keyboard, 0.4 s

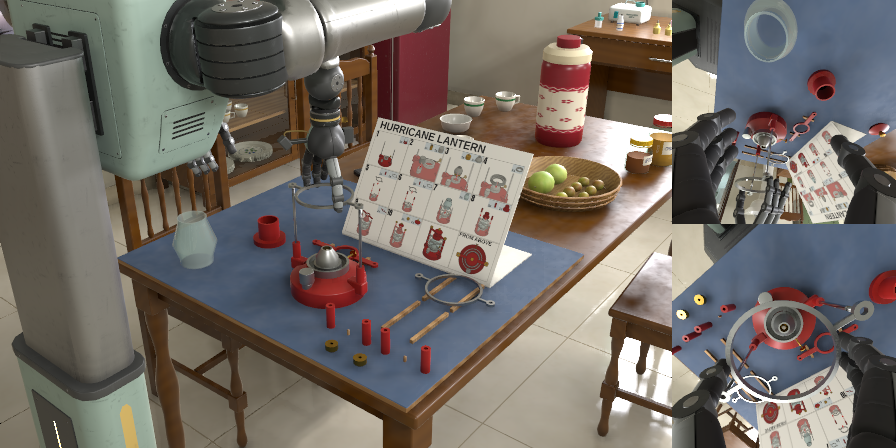R -35 621 1408, -1 100 -1, -34 1 94, 115, tips 0 -68 146, 23 63 147, 0 65 146, -23 87 141. L -279 595 1556, 35 93 -13, 35 0 94, 104, tips 0 62 145, 23 -60 146, 0 -60 146, -23 -60 146. Base. Camera 863, -1 44 90, 100 3 0

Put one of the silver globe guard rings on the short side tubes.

R> f7 x15
